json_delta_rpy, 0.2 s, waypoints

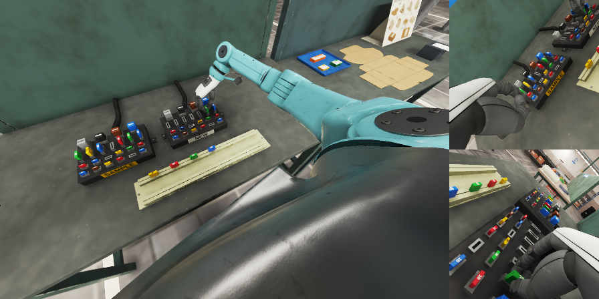R 570 -289 67, 3 4 -100, 16 99 5, 2, tips 15 38 124, 24 55 125, 9 55 125. L 364 303 238, 0 0 -100, -91 42 0, 0, tips 33 -78 95, 29 -110 121, 6 -40 64. Base. Camera 109 -42 528, 43 -33 -84, -61 -80 0

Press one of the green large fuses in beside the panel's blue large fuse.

{"right": {"position": {"x": -2.6, "y": -1.3, "z": -13.4}, "rotation": {"roll": -0.3, "pitch": 0.6, "yaw": 0.1}, "grip": 0.00, "thumb": {"thumb_x": 3.9, "thumb_y": 32.9, "thumb_z": -16.0}, "index": {"index_x": -3.8, "index_y": -15.6, "index_z": -6.8}, "middle": {"middle_x": -3.3, "middle_y": -15.4, "middle_z": -8.3}}, "left": {"position": {"x": 1.1, "y": -0.5, "z": -0.2}, "rotation": {"roll": 0.0, "pitch": 0.1, "yaw": 0.0}, "thumb": {"thumb_x": 0.0, "thumb_y": -0.3, "thumb_z": 0.1}, "index": {"index_x": -0.1, "index_y": 0.9, "index_z": 0.0}, "middle": {"middle_x": -0.2, "middle_y": -0.4, "middle_z": 0.3}}}
